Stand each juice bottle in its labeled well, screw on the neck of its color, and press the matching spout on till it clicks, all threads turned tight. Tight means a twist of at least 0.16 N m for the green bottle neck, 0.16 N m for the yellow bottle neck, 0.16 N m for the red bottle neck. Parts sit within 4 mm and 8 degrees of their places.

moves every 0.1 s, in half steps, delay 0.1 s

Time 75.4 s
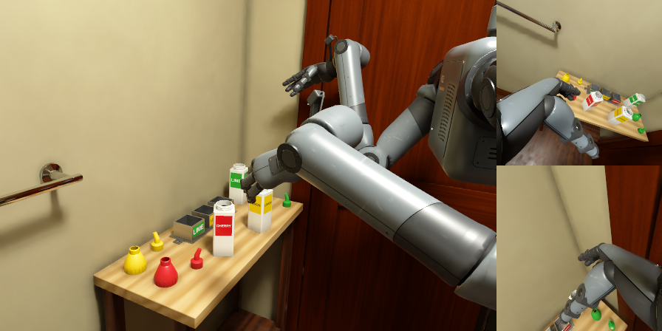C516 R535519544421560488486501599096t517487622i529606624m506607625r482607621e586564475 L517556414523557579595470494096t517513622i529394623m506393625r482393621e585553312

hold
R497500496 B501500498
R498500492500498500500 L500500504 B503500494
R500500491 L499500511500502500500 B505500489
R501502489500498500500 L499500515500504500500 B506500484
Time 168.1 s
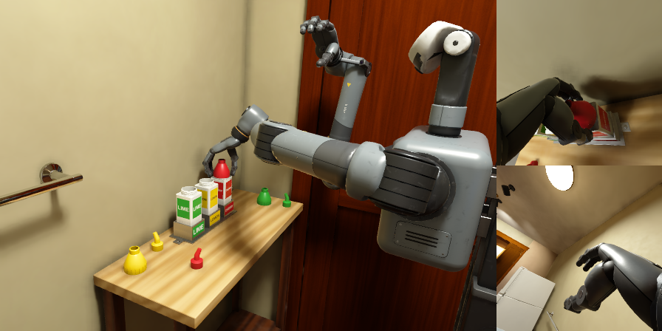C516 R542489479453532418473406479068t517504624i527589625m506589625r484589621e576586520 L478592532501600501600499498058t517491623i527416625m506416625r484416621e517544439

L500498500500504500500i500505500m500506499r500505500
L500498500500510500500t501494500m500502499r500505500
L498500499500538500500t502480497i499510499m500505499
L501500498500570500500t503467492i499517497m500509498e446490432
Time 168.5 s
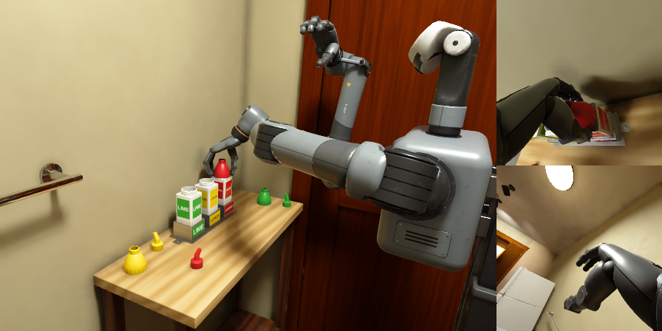C516 R542489479453532418473406479068t517504624i527589625m506589625r484589621e576586520 L478592532501600500600500493051t517488624i527420625m506420625r485422621e516544439

L500500496501586498500t503464490i498520496m500511497
L497500496501590498500t502467491i498521496m500513497r500501500
L498500499501590498500t502471493i498520496m500512497r500502500
L500500500500588500500t503475495i499517498m500511498e479506463
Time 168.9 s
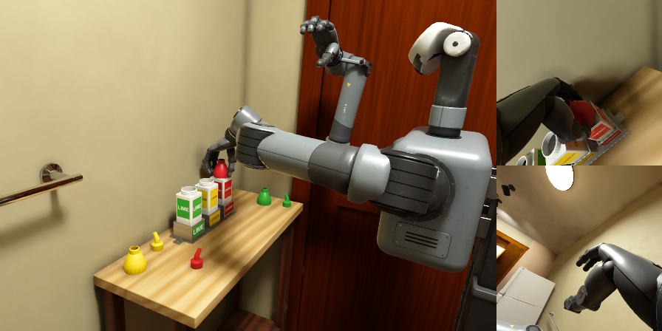C516 R542489479453532418473406478068t517504624i527589625m506589625r484589621e576586520 L478592531501600500579499439048t516484623i527419625m506419625r485424621e505544425

L500500500500588500500t503480496i499513498m500508498
L498500499501588498500t502484498i499511499m500507499
L496498498501590498500t501487498i499509499m500506499
L498498499501584498500t501488498i499508499
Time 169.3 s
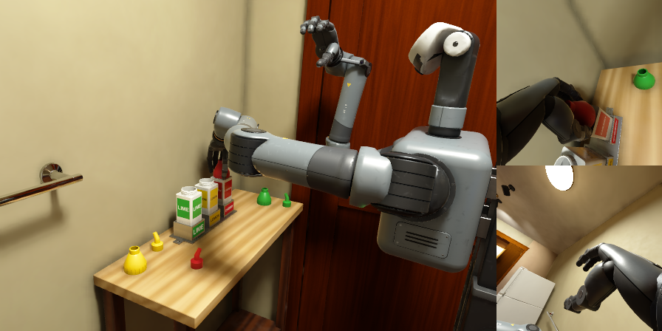C516 R542489479453532418473406479068t517504624i527589625m506589625r484589621e576586520 L478592531501600499526499403049t517485623i527419625m506419625r485426621e502546420

L502500501503552499500i499509499
L504500502502520501500t501484498i499511499m500507499
L501498498t502480497i499513499m500508499
Lt502477496i499514498
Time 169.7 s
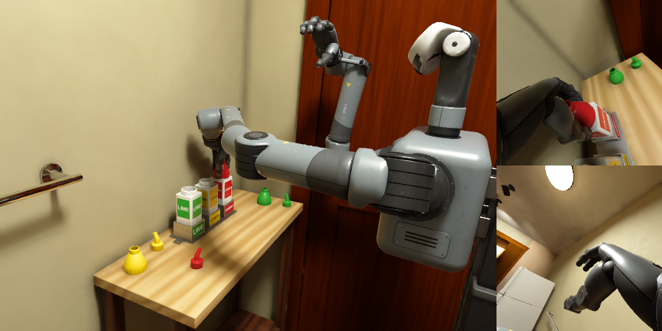C516 R542489479453532418473406479068t517504624i527589625m506589625r484589621e576586520 L478592532501600501485501401049t517486623i527420625m506420625r485426621e505549426

hold
Lt501485498i499509499m500505499
L500500500500498500500t500497500i500502500m500501500
Lt500501500i500499500m500499500r500499500
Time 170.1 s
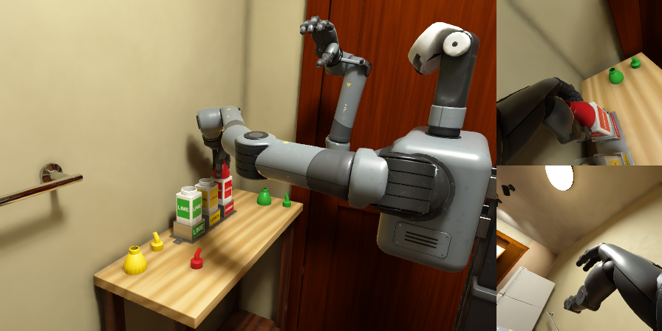C516 R542489479453532418473406479068t517504624i527589625m506589625r484589621e576586520 L478592532501600500486501401049t516486623i527420625m506420625r485426621e505549426

L501498498500498500500t500501500i500499500m500499500r500498500
L500498500500486500500t500502500i500498500m500498500r500497500
L500498500499454502500t500502500i500498500m500497500r500497500e483482473
L502498501500424500500t500503500i500497500m500497500r500497500
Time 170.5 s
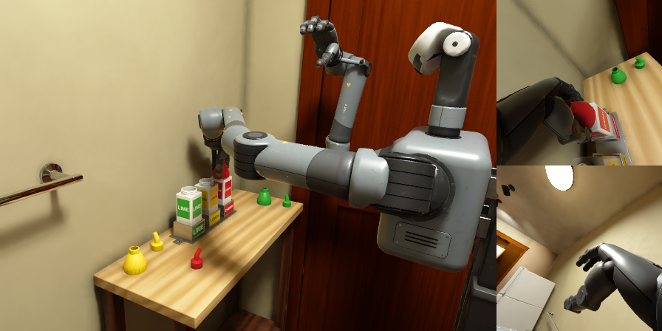C516 R542489479453532418473406479068t517504624i527589625m506589625r484589621e576586520 L478592532501600500496500400054t516488623i527418625m506418625r485424621e505548424

L503500499500414500500i500498500m500499500
L503502499501412498500i500499500r499494500
L502500501501412498500i500501500r499494500
L503500504500412500500t501500500
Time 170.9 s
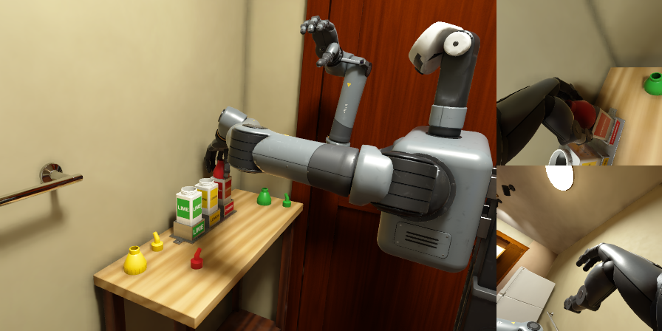C516 R542489479453532418473406478068t517504624i527589625m506589625r484589621e576586520 L478592531501600500556499417059t516491623i527416625m506416625r484419621e502544420

L503498504502410501500
L502500501500410500500e541492563
L500500500500412500500
L502500501499422502500
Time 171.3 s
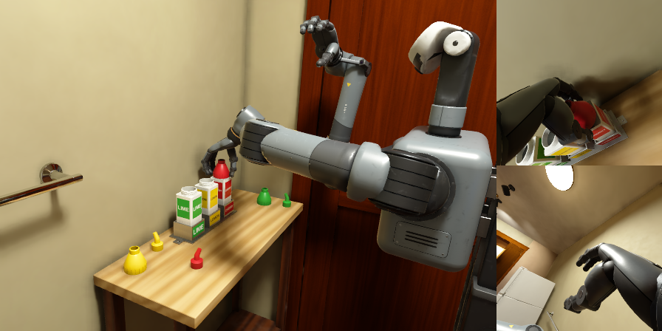C516 R542489479453532418473406479068t517504624i527589625m506589625r484589621e576586520 L478592532501600501595499469058t517491623i527416625m506416625r484416621e508542430

L503502499498454499500
hold
L499500497500498500500
hold
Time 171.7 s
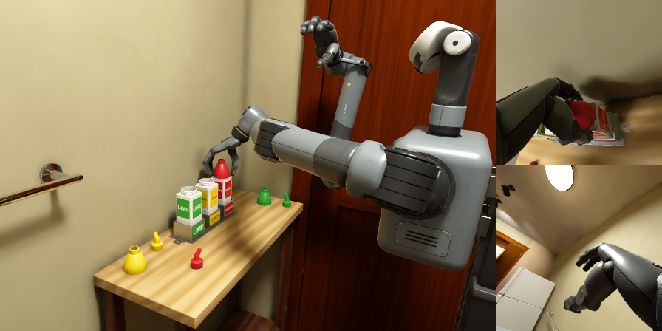C516 R543489479453532418473406479068t517504624i527589625m506589625r484589621e576586520 L478592532501600501600499497058t517491623i527416625m506416625r484416621e517543439

hold
L502500501498502499500t500495500i500504500m500504500r500504500
Lt500494500i500505500m500505500r500505500
L500500500500504500500m500506499
